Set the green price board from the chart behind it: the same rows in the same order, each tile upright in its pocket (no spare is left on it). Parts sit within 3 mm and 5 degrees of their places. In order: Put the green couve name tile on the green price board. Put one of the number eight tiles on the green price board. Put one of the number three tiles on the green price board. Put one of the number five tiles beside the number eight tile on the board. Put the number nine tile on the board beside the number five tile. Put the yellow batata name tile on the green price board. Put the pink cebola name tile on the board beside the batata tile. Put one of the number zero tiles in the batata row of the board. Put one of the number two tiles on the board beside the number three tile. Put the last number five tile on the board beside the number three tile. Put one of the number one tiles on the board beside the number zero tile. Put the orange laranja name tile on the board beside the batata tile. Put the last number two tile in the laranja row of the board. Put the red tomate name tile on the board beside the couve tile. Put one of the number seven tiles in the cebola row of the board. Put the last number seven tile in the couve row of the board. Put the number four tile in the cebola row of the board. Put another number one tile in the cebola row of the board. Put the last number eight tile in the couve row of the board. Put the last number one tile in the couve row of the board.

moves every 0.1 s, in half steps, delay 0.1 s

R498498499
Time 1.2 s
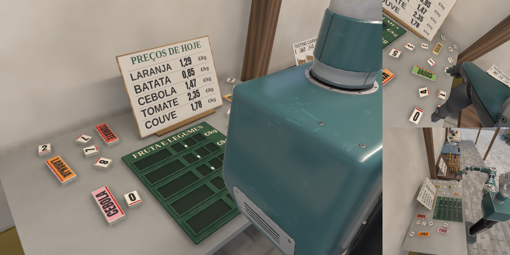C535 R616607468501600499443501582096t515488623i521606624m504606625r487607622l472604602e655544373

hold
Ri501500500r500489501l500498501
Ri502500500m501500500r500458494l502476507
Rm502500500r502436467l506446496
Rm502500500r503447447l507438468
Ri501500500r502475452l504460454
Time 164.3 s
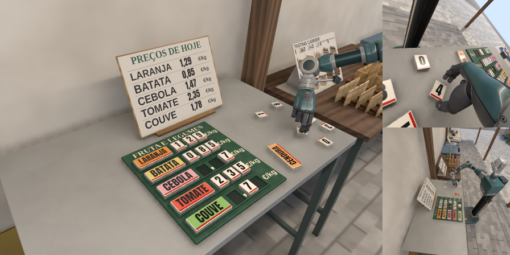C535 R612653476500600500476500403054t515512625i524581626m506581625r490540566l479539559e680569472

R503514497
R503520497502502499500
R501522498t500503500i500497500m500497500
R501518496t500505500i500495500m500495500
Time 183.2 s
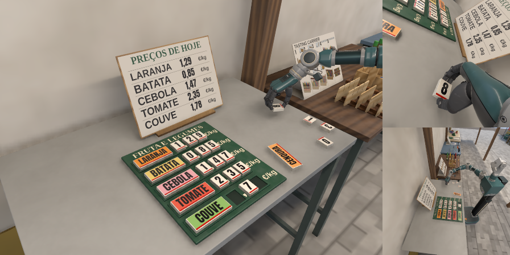C535 R590648498501600501401501489041t515519624i524575625m507575625r491541558l479541552e685577470

R456498382499536502500
R459500383498534501500r500501499l500501499
R457500383498534501500
R454500382498536501500
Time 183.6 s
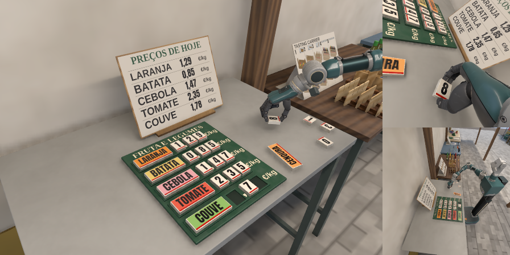C535 R581648474500600500401500514041t515519624i524575625m507575625r490542557l478542551e683577471

R453500376500538500500
R452498373500540500500
R452498373501540502500
R452498373501540502500
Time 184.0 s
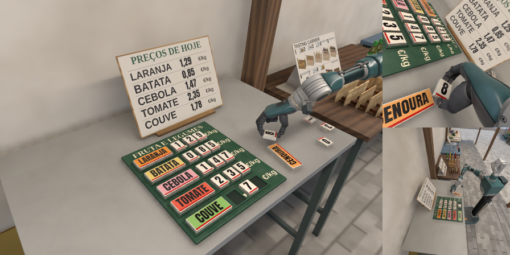C535 R571648449500600500408500540041t515519624i524575625m507575625r490542556l478542551e664585475

R452500373500540500500
R452502373498540499500e333558471
R453502376500538500500e333556450
R458504387500534500500e351552436
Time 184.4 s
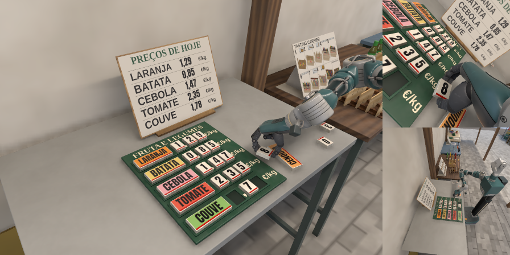C535 R561648424500600499423500564041t515519624i524575625m507575625r490542556l478542551e631597469

R467508403500530500500e383546435
R477510430499522498500
R484514455501514498500
R491512476
